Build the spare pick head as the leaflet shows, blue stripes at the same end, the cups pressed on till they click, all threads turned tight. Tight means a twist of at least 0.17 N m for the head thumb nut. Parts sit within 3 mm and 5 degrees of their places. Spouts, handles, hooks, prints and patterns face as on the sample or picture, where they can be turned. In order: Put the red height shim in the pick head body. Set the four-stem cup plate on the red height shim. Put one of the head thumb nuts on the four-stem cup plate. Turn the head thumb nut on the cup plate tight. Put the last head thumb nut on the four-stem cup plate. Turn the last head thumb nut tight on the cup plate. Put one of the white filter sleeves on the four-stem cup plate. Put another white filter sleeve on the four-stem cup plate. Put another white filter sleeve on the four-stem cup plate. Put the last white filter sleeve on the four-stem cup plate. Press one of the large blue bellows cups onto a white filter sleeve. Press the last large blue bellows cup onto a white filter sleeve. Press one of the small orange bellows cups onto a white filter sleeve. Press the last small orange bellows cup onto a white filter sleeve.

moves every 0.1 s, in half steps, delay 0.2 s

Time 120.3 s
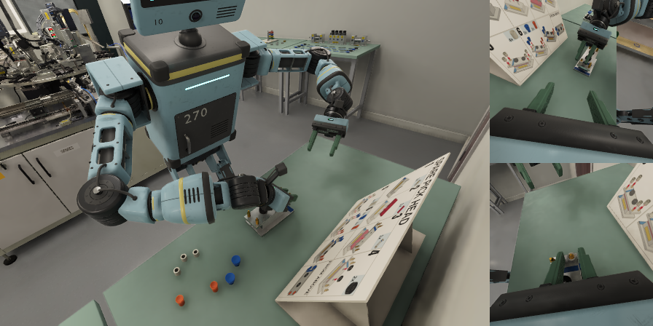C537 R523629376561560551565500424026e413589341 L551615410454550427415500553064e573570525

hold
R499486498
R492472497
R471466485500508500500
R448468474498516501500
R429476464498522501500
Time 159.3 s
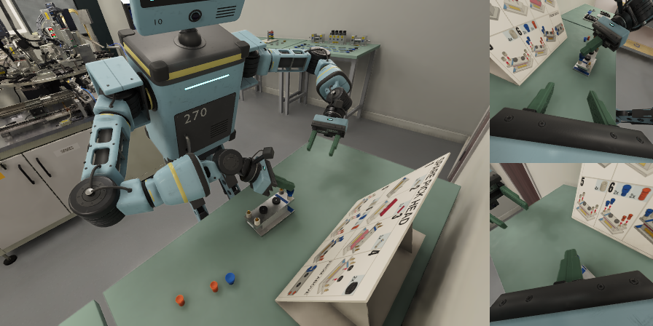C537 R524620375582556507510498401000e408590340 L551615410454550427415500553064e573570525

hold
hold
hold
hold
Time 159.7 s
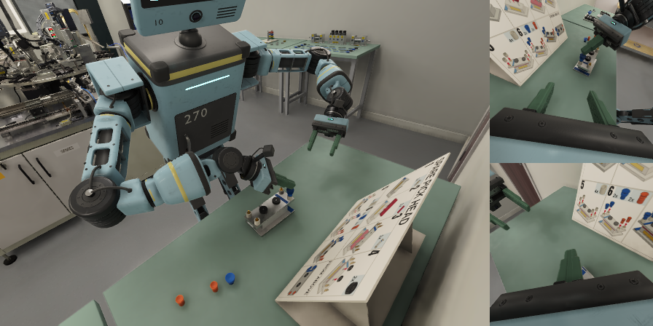C537 R525618375582556507510498400000e408589340 L551614410454550426415500553064e573570525

hold
R500504500
hold
hold
hold
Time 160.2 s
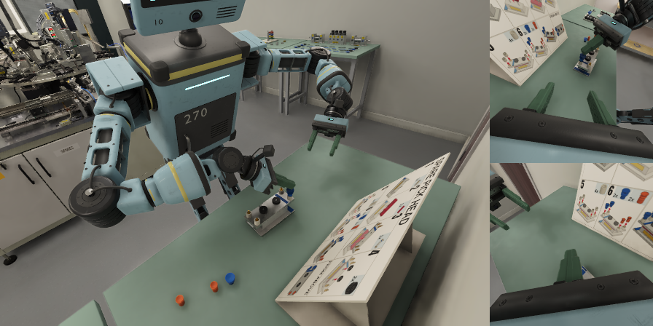C537 R525619375582556507510498400000e408589340 L551615409454550427415500553064e573570525

R499490498500500500534
R495478494
R480472477500502500500e477470486
R463478458501504502500
R449490441500506503500
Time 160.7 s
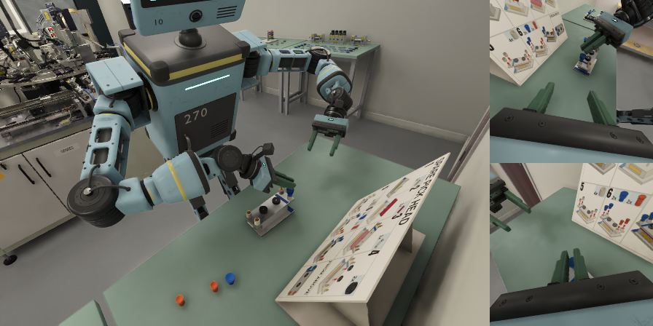C537 R524615374582556507510498400025e406586339 L551615410454550427415500553064e573570525

R441504432500508503500
R437516428501510504500
R438520429501510504500e426478501
R438522429500510503500e430476505
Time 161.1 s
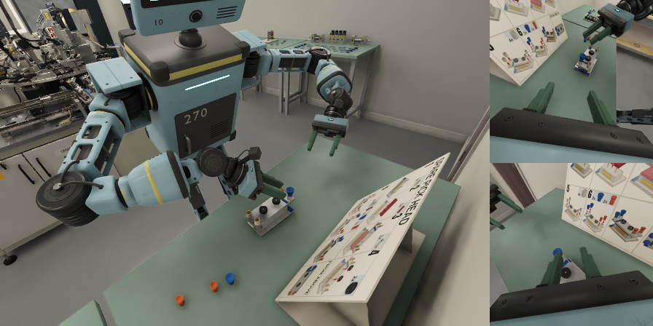C537 R512614361582558502504498400034e391581337 L551615409454550427415500553064e573570525

R438524429500510503500e433480508
R440526431501510504500e438482511
R440528431501510504500e444484512
R441528429500510503500e448484513
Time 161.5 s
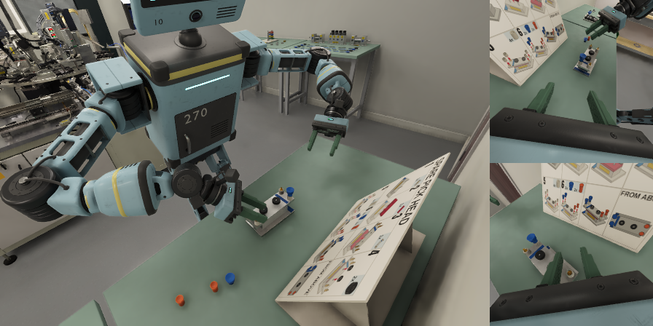C537 R498619345580560496497498400034e376577339 L551615410454550427415500553064e573570525

R440534431501510504500e454486514
R440532431501510504500e459486514
R443536435501510504500e468490512
R454530447501508502500
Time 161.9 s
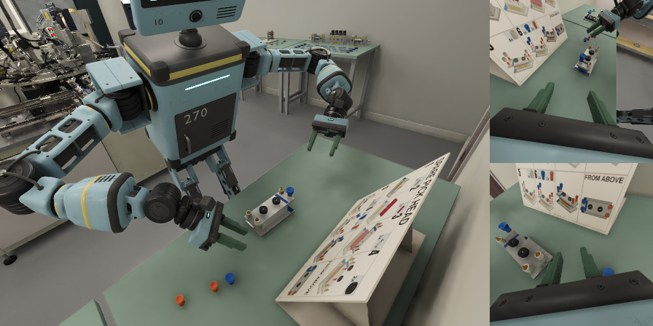C537 R485625330578562491489499401034e366573342 L551615410454550426415500553064e573570525

R465522459501506502500
R478516474500504503500
R488510486
hold
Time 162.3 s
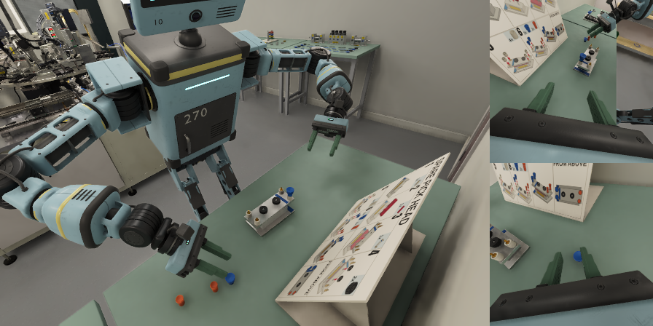C537 R475631319576563487484500401034e362572344 L551615409454550427415500553064e573570525

hold
R500500500
hold
hold
hold
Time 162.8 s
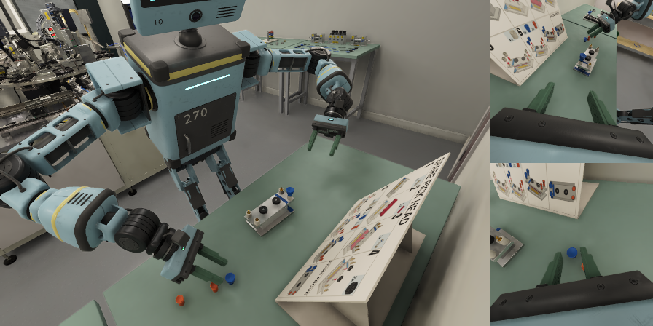C537 R474632318576564487483499401034e362572344 L551615410454550427415500553064e573570525

hold
R500498500
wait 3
R510512499
R521524497
R524530497
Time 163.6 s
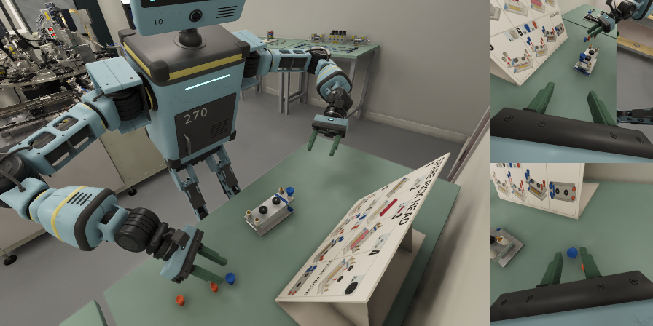C537 R475632318576564487483499401034e362573343 L551615410454550427415500553064e573570525

R519528497
R510522499
R504512499
hold
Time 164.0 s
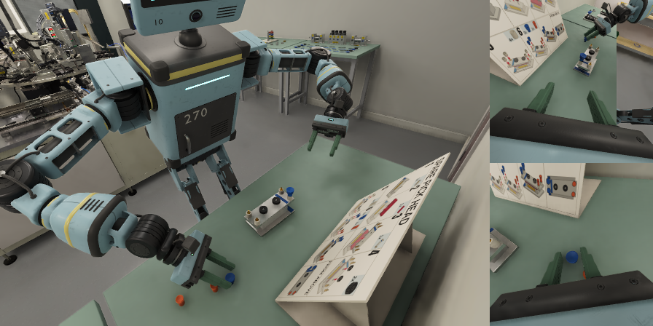C537 R479638317576564487483499401034e367576342 L551615409454550427415500553064e573570525

hold
R500500500
hold
R500500500500500500479
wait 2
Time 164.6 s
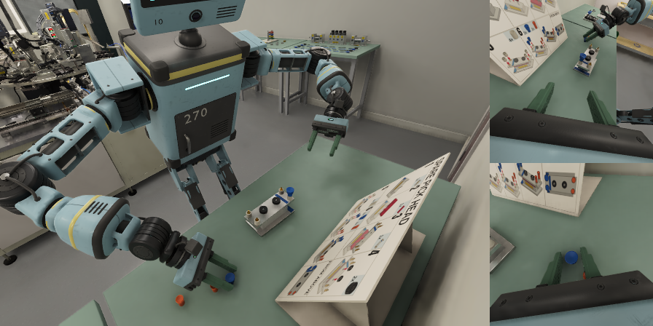C537 R479639317576564487483499401034e367577342 L551615410454550427415500553064e573570525

hold
hold
hold
R501486502500500500490
R504472507
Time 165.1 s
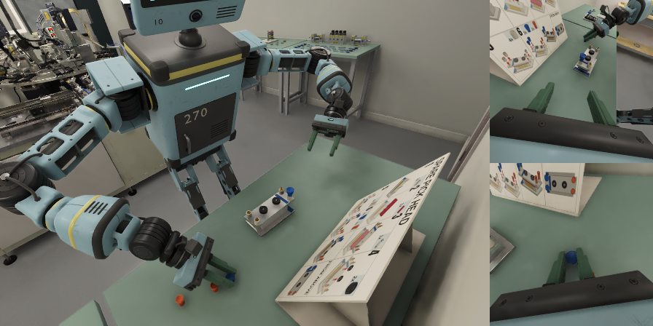C537 R479639317576564487483499401020e367577342 L551615410454550427415500553064e573570525

R510458523500498500500
R518450542500496500500
R528448563500492500500e506486495
R534452579500490500500
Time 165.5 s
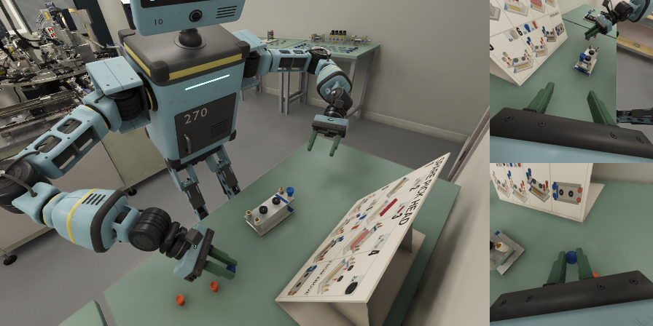C537 R482630322576564488485499401020e366575342 L551615409454550427415500553064e573570525

R538456586500488500500
R539462591500488500500
R539466591502488499500
R540472592502490499500e546510486
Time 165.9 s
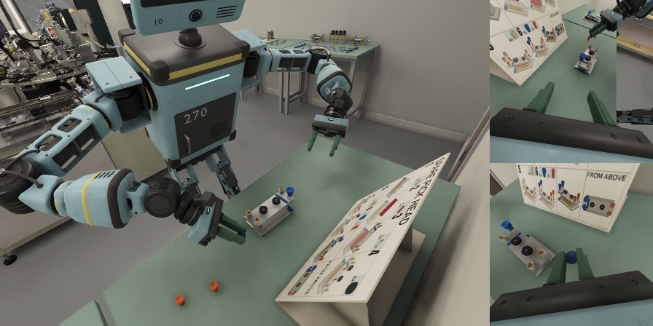C537 R490621340577564494493499400020e371575340 L551615410454550427415500553064e573570525

R540482595500490500500e555514487
R540488595500488500500e563522490
R542498594500488500500e568528493
R540508592500490500500e572532498
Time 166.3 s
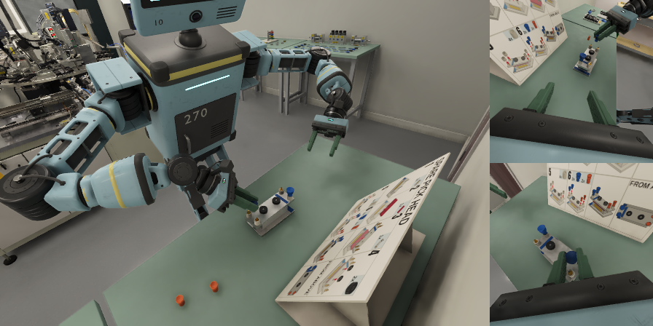C537 R499616361577563500501499400020e382578338 L551615409454550427415500553064e573570525

R533508577500492500500
R524508558500492500500
R515508535
R507506518
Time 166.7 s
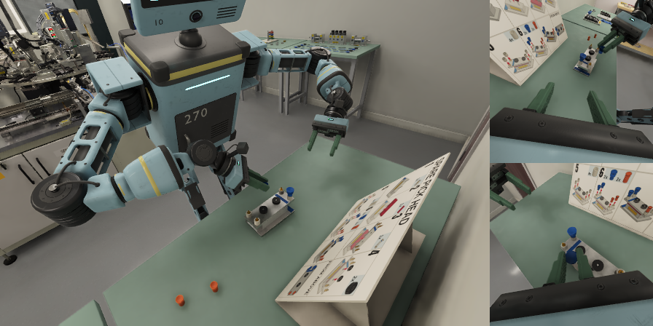C537 R506618378577564505508499400020e396584338 L551615410454550427415500553064e573570525

hold
hold
R500500500
hold
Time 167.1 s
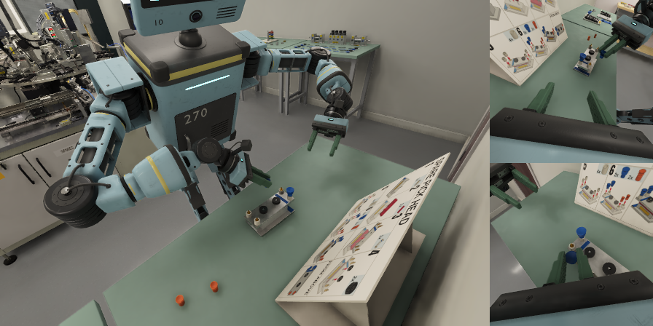C537 R507618380577564506508499400020e398586338 L551615410454550427415500553064e573570525

hold
R511500501
R524500503
R540500503
R548500503
R540504503
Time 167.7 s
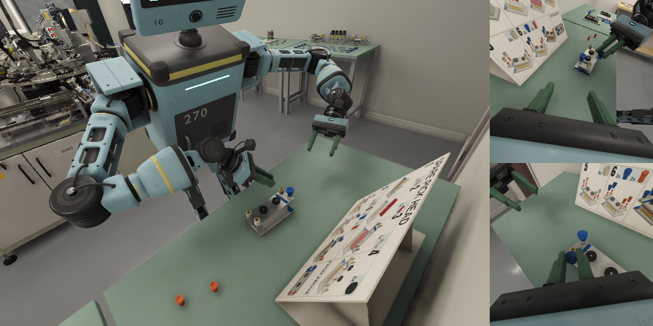C537 R512618381577564506508499400020e403587339 L551615410454550427415500553064e573570525

R525508502e524500503
R511510501
R503510500
R500512500
